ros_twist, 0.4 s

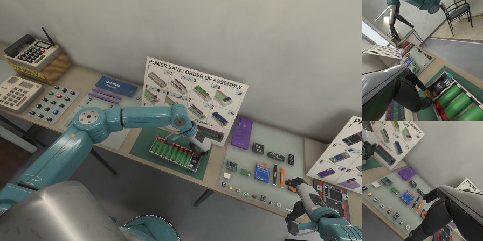R 400 -430 1007, 0 0 -100, 100 0 0, 96, tips 15 -12 123, 21 106 124, 4 106 125. L 501 -106 901, -1 -1 -100, 6 100 -1, 10, tips 15 -29 124, 15 -62 125, 7 -44 63. Base. Camera 202 -95 1620, 50 13 -86, 33 -94 5

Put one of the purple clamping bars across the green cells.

right_twist: {linear: {x: 0.000, y: 0.000, z: 0.000}, angular: {x: 0.00, y: 0.00, z: 0.00}}
right_gripper: {position: 0.096}
right_thumb: {thumb_x: 0.000, thumb_y: 0.000, thumb_z: 0.000}
right_index: {index_x: 0.000, index_y: 0.000, index_z: 0.000}
right_middle: {middle_x: 0.000, middle_y: 0.000, middle_z: 0.000}
left_twist: {linear: {x: 0.000, y: 0.000, z: 0.008}, angular: {x: 0.00, y: 0.00, z: 0.09}}
left_gripper: {position: 0.012}
left_thumb: {thumb_x: 0.000, thumb_y: 0.000, thumb_z: 0.000}
left_index: {index_x: 0.000, index_y: 0.000, index_z: 0.000}
left_middle: {middle_x: 0.000, middle_y: 0.000, middle_z: 0.000}
cmd_vel: {linear: {x: 0.000, y: 0.000}, angular: {z: 0.000}}
